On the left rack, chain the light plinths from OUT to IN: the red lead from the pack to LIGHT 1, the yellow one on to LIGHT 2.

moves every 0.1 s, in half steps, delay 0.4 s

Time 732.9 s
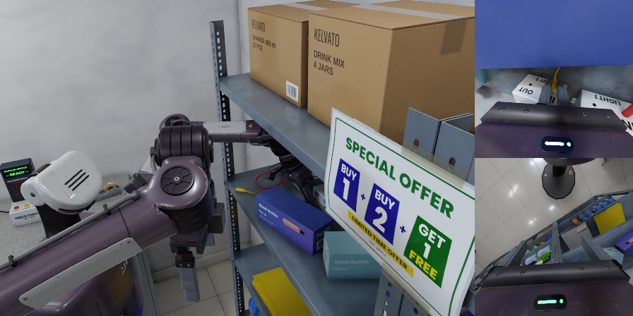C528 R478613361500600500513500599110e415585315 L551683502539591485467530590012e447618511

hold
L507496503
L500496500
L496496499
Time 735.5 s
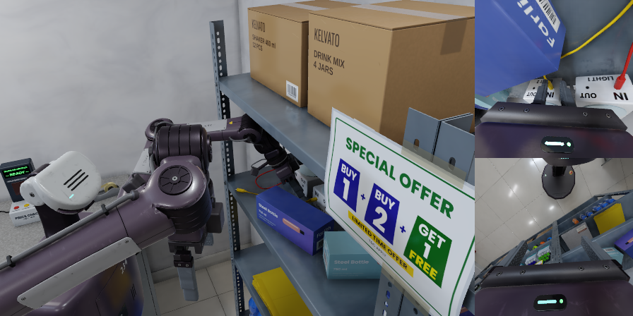C528 R478613362500600500513500599110e415585315 L542679507550585485513510599024e432624519

L446510523534586506500
L445510521533586509500
L444508517533586511500
L446504515531588511500
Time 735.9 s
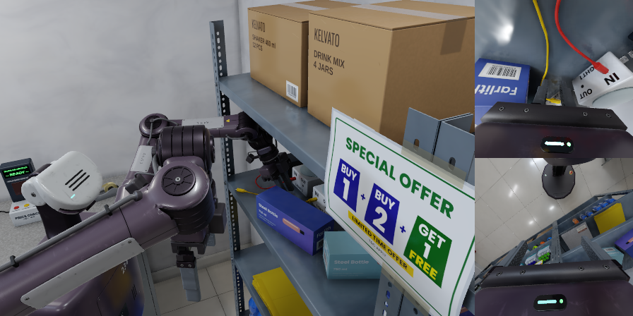C528 R479614361500600500513500599110e415585315 L531683516537591482575482563024e428616516

L446502515530586513500e520464462
L444502515528586516500e517486484
L444502515526588516500e512498497
L447500519525588519500e510494489
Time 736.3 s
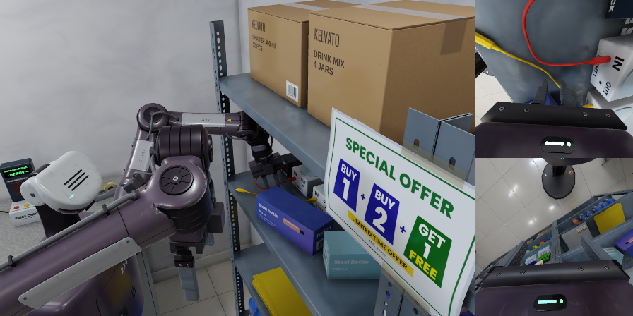C528 R479613362500600500513500599110e415585315 L521685520522596485598479507024e430607509

L451496520524586521500e515486478
L455492519522586526500e517482475
L461490517519586528500e522480470
L465488518516584531500e526482469
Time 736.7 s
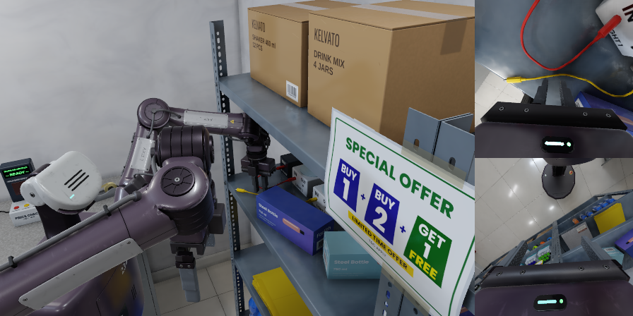C528 R479613361500600500514500599110e415584315 L509686524505600498581495441024e432602504

L467488518512578534500e526486471
L471488517510568533500e527484467
L478490513506552527500e524488470
L485492506505534519500e519496485
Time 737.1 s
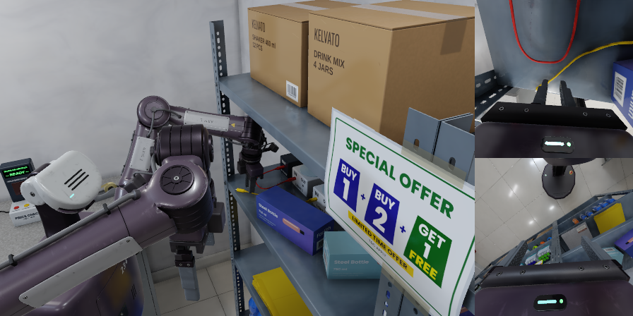C528 R479613362500600500513500599110e415585315 L500685529491598517526519405024e434598499

L490494502503518512500e513500495
L494496499501508504500
hold
hold
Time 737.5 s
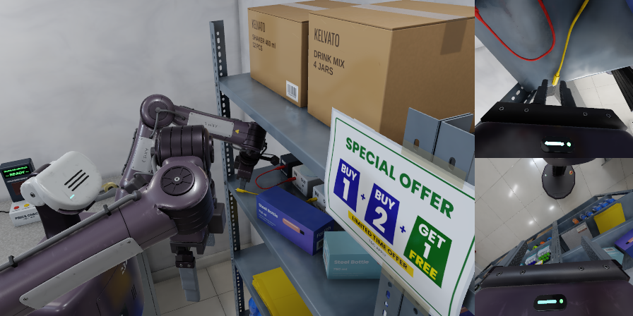C528 R479613361500600500513500599110e415585315 L494683533480593532471525408024e438594492

L498498499496500501500
L498498499491500504500
L496500499489502507500
L495502497487502505500
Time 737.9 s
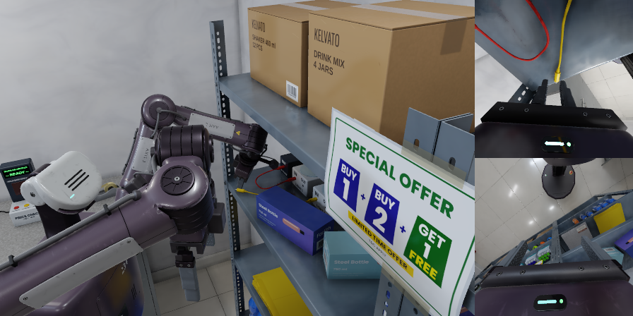C528 R479613362500600500513500599110e415585315 L493683534478591535461525411024e439594492

L495504497485502506500
L494504499485502508500
L494506499487502507500
L493510497487502505500
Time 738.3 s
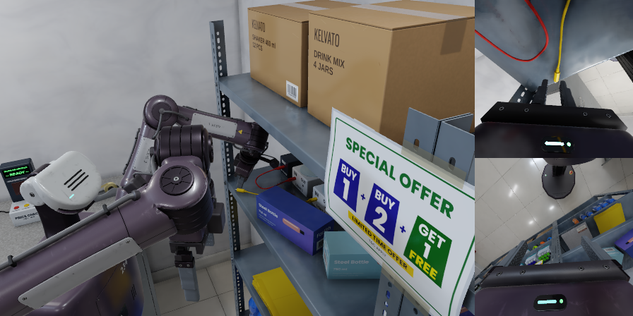C528 R479613361500600500513500599110e415585315 L493683534476592530460518410024e441595492

L493518497489502505500
L496524499495502503500
L496524501
L496516499500500500500
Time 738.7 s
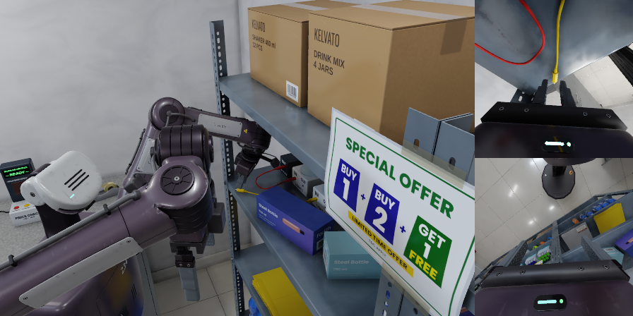C528 R479613362500600500513500599110e415585315 L493684534471594520458506410024e445597492

L495508497
hold
hold
hold
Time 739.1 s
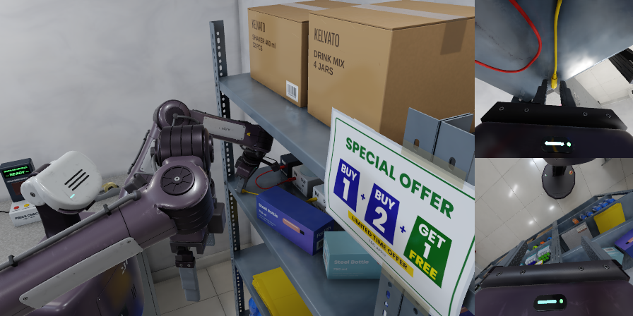C528 R479613362500600500513500599110e415585315 L493690534469594515457500410024e447599494

L501496496500498500500
L503496495500494500500
L501498496
hold
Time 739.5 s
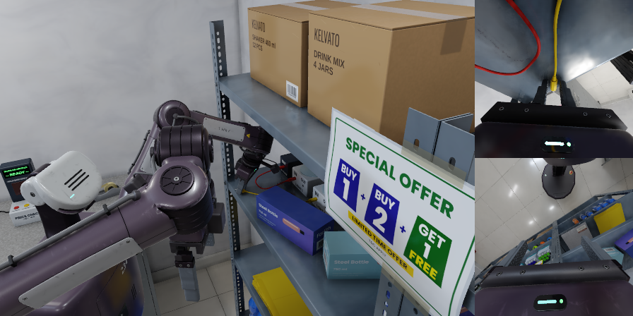C528 R479613361500600500513500599110e415585315 L492691534469594515457500410024e447600494

hold
hold
L495498497500500500477
hold
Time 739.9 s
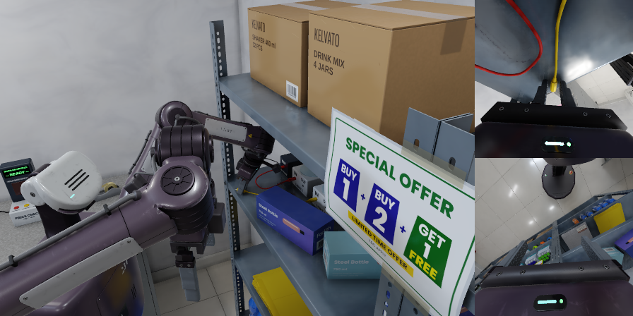C528 R479613362500600500513500599110e415585315 L493690534468594514459500409024e448600494

L498498499
hold
hold
hold
hold
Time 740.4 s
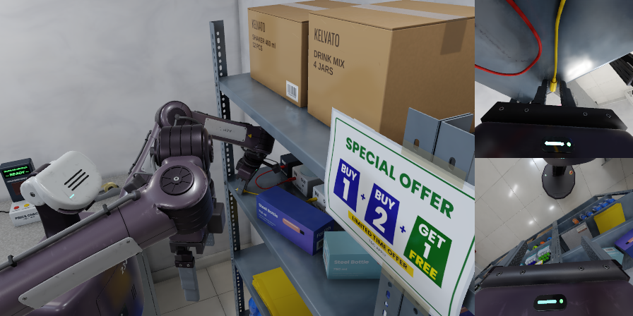C528 R479613361500600500513500599110e415585315 L493690534468594514459500409024e448600494

hold
L497486497500498498500
L499466494499496496500
L510462483493476489500
L526480463487448480500
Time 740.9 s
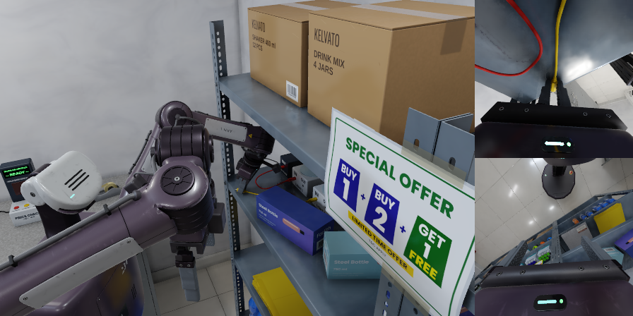C528 R479613362500600500513500599110e415585315 L493690534468594514459500409012e448600494

L544496451483426479500e499518523
L557502447480416484500e508522519
L562502450481412488500e508526525
L565498462483410490500e499528531
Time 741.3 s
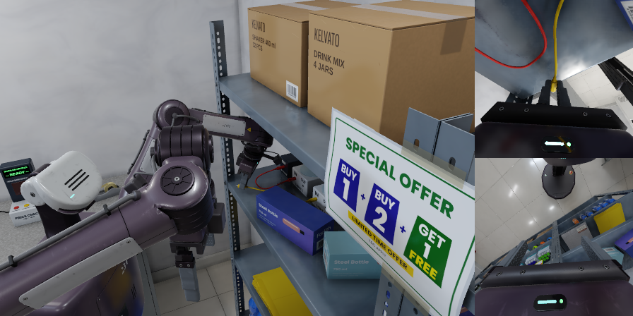C528 R479613361500600500513500599110e415585315 L495685531473596507472499404012e447599493

L562494475486410493500e496534536
L556494487487410497500e496534536
L550496496488408501500e495534532
L545496500489408505500e495534530
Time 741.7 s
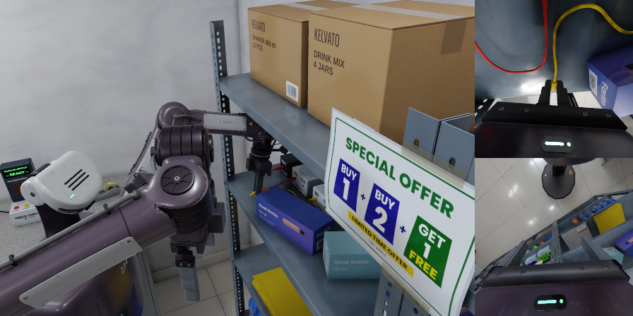C528 R479613362500600500513500599110e415585315 L509685521489597480535485408012e447603499

L539498501487408507500e495538532
L535498502486408510500e494532526
L530500503484410512500e492528520
L525498502484410512500
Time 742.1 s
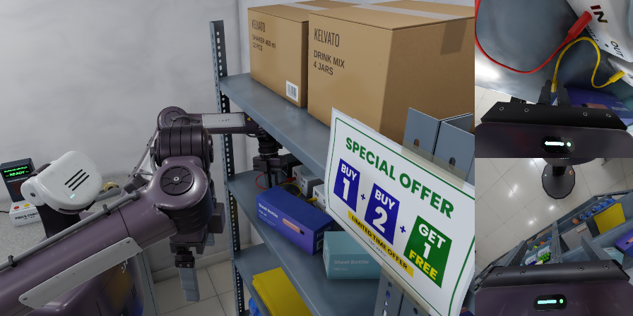C528 R479613362500600500513500599110e415585315 L523685519510595469590478462012e444612508

L523496501482410512500
L519496502480410513500e493524516
L515498503480412513500e493518512
L515496501478412513500
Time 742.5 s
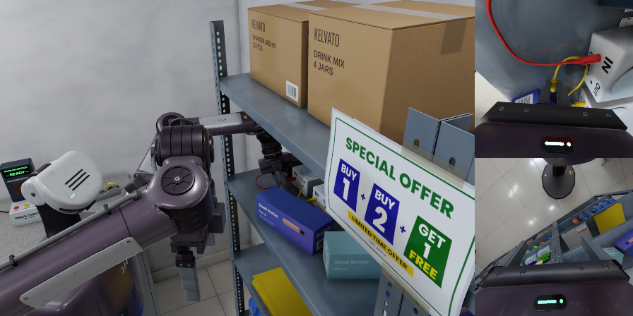C528 R479613362500600500513500599110e415585315 L530685520522593469596484523012e442617513

L513494501476412512500
L510494500476412512500
L508494500478416509500e496514507
L504494501477422507500e493504504
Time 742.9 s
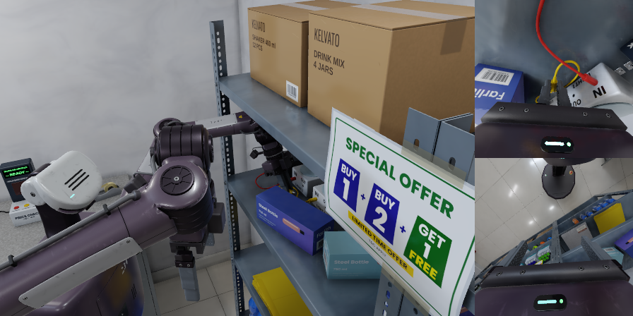C528 R479613362500600500513500599110e415585315 L535685521533591475560501580012e439624517

L502492500481436505500
L500494498484452504500
L498496499490470502500
L496498499496488501500
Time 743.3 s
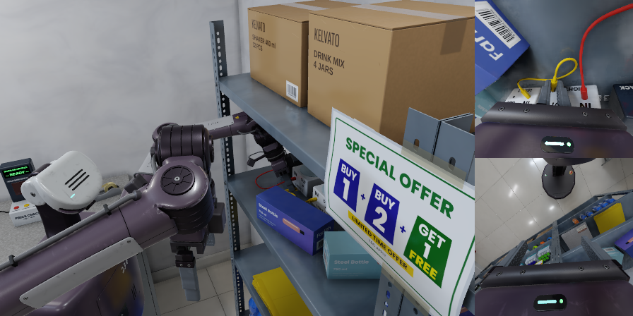C528 R479613362500600500513500599110e415585315 L538684522540590483491522597012e436629520

L495498497498496500500
hold
hold
L502496500
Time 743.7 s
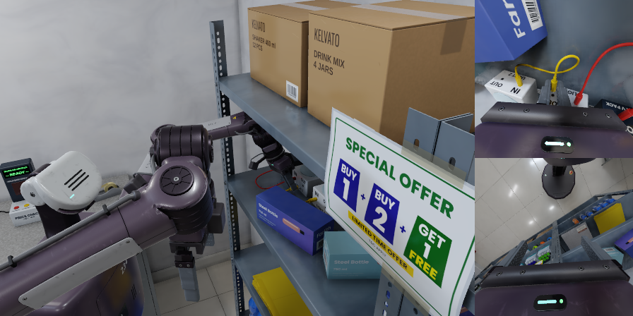C528 R479613361500600500513500599110e415585315 L539683522542589486467529590012e436630521

L509496502
L511498502
L509498502
L507498503
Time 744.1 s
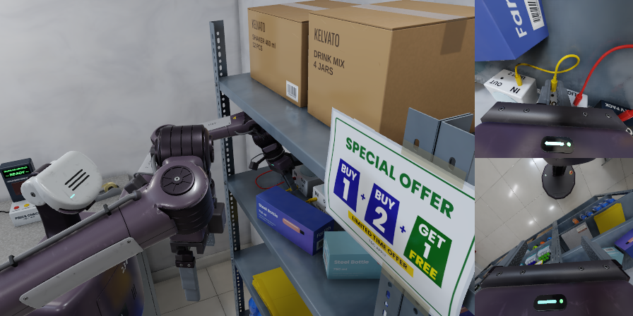C528 R479613362500600500513500599110e415585315 L539683522542590486467530589012e436631521

L507496503
L512496505
L520496508
L522498507
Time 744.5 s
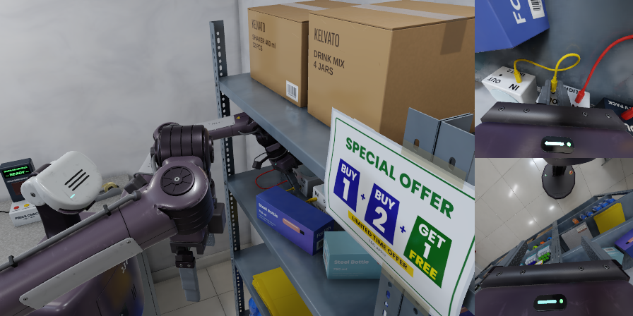C528 R479613361500600500513500599110e415585315 L542683523542590486467530589012e439628519

L527498508
hold
hold
hold
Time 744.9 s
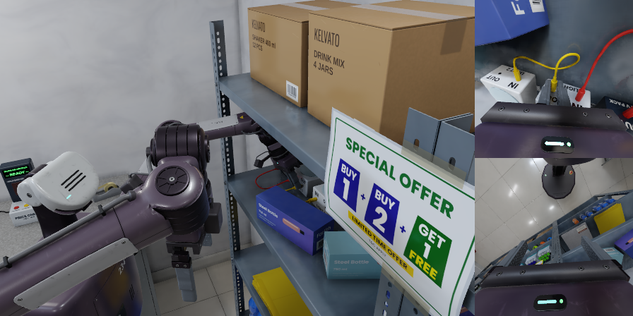C528 R477613361500600500513500599110e416585315 L543683523540590485466530589012e442625517

hold
L509498504
L502498500
L498496499
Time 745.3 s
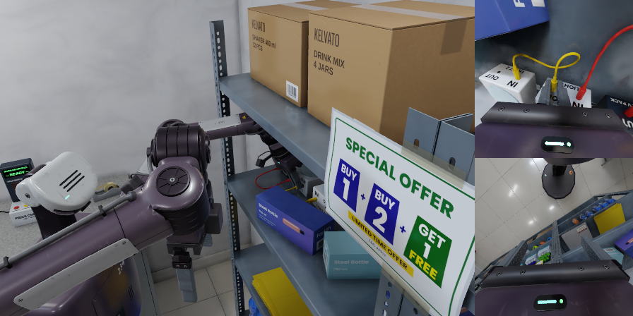C528 R478613361500600500513500599110e416585316 L544683524540590485466530589012e444625516

L495496497
hold
hold
hold
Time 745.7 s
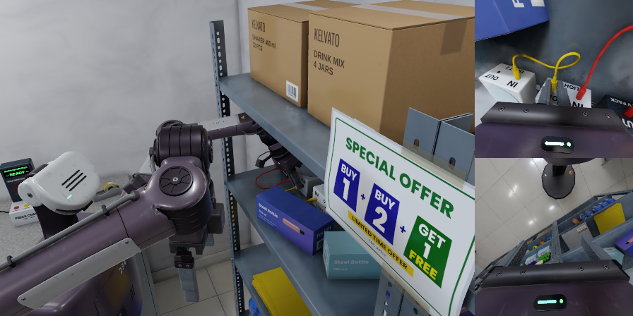C528 R479613361500600500514500599110e416585316 L544683524541590486466529589012e442625517

hold
L495496497
hold
L495496497500500500519
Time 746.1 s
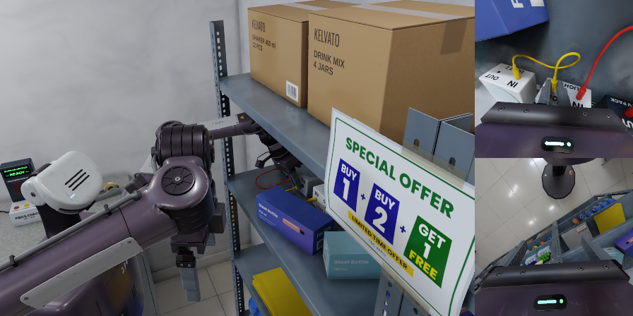C528 R479613362500600500514500599110e415585315 L544683524542590486466530589012e441626518

hold
hold
hold
hold
hold
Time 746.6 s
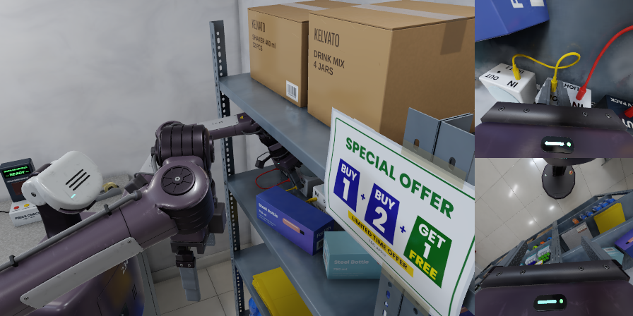C528 R479613362500600500513500599110e415585315 L544683524542590486466530589012e440626518

L493490497503500495500
L486472495507500484500
L474468494516500480500
L463482492528502481500e458582532
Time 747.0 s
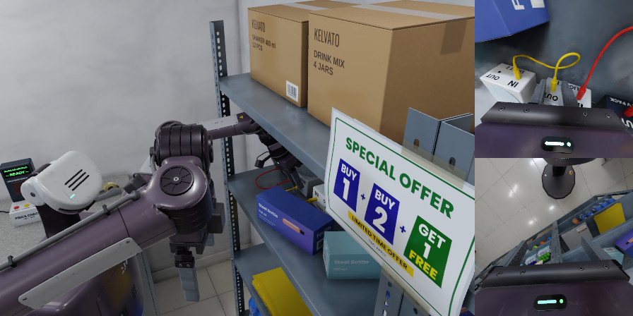C528 R479613361500600500513500599110e415585315 L544683523542590486467530589031e440626518

L464492494529504485500e481600525
L470496497517502492500e493564512
L478498495506498501500e493522504
L480494494504498501500e478478501
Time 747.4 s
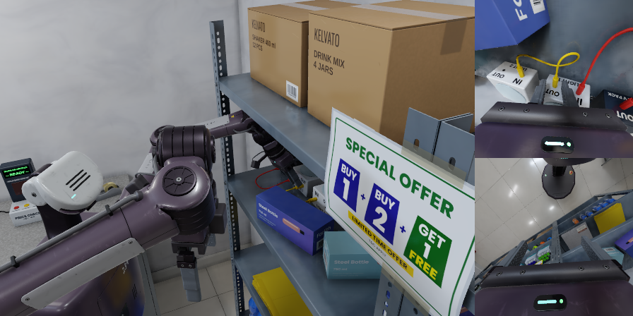C528 R479613362500600500513500599110e415585315 L541679523550586492469527591031e433633522

L478494495504498499500e461448499
L469496497504498499500e453436495
L467498498502498501500e464454494
L471496499502498501500e476474495
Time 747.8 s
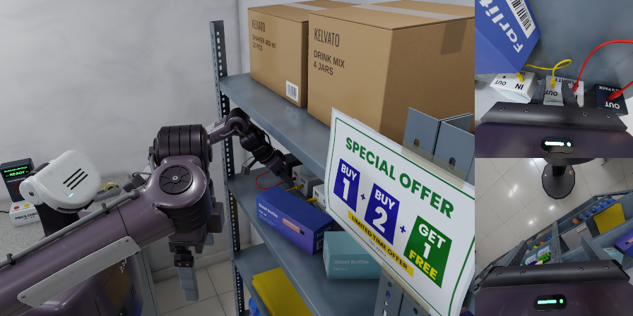C528 R479613362500600500513500599110e415584315 L536678522556583503472516595031e430648526

L463496501501498498500e462480495
L441494502499496496500e428476490
L422490502496494493500
L414490502496496491500
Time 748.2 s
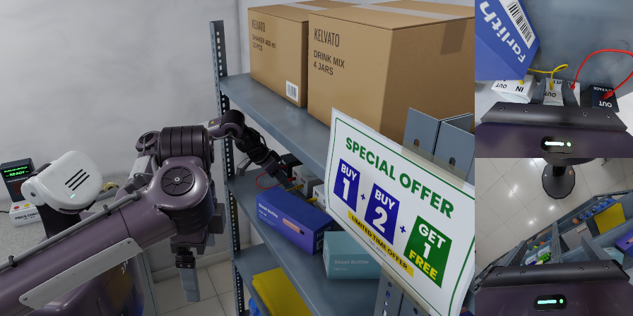C528 R479613361500600500514500599110e415585315 L531677522556583506470513595031e421637525

L416492501493496489500
L420494502493496487500
L433496503493496489500
L447498502494498491500
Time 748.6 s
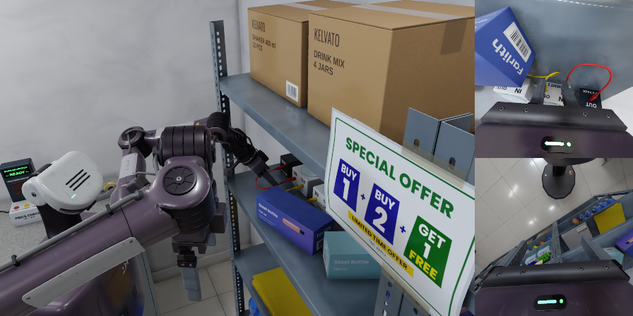C528 R479614362500600500513500599110e415585315 L519676522558581508467514593031e405631523

L467500500497498495500
L485500497
L495498497500500500500
hold
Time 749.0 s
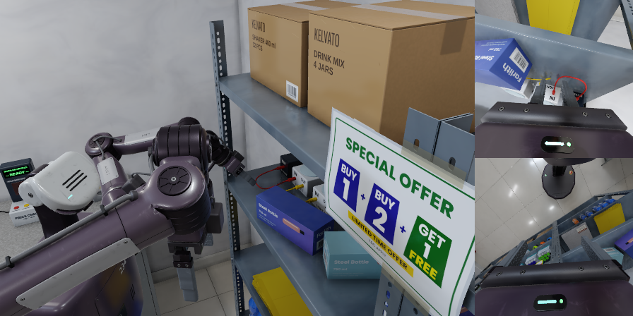C528 R478613361500600500513500599110e415585315 L502675523565576506466522592031e383633515

hold
hold
hold
L496496501
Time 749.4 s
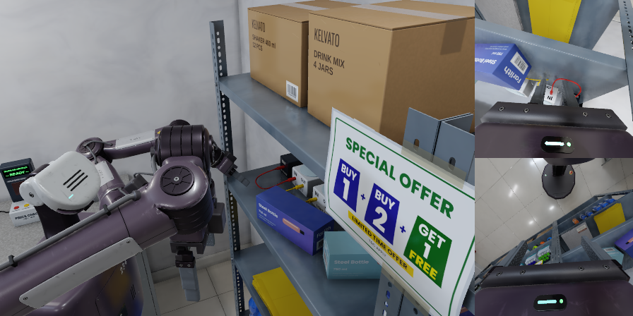C528 R479613362500600500513500599110e416585316 L498675523567574505466524591031e377635513

hold
hold
hold
hold
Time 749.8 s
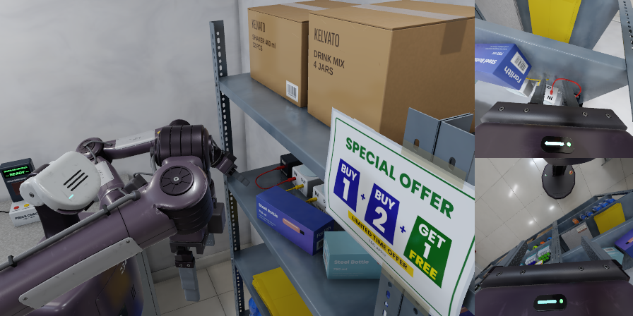C528 R479613362500600500513500599110e416585315 L498675523567574505466524591031e377635513

hold
hold
hold
hold
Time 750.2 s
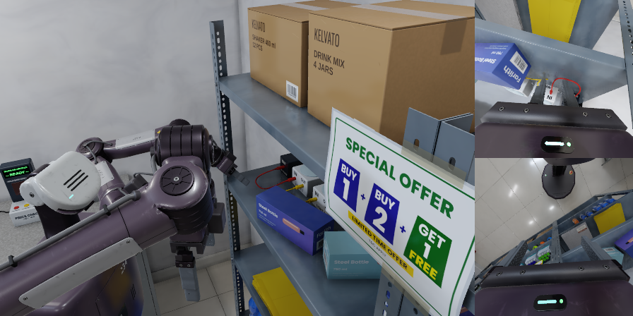C528 R479613361500600500513500599110e416585315 L498675524567574505466524591031e377635513

hold
hold
hold
hold
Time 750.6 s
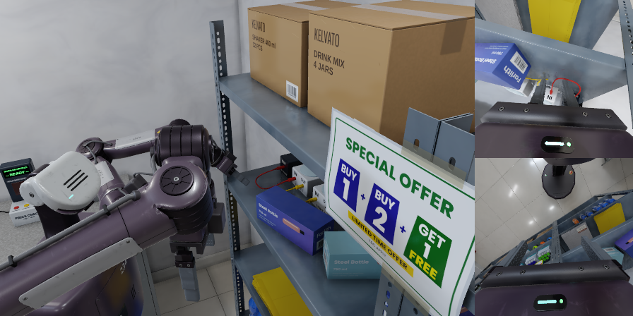C528 R479613361500600500513500599110e416585315 L498675524567574505466524591031e377635513

done
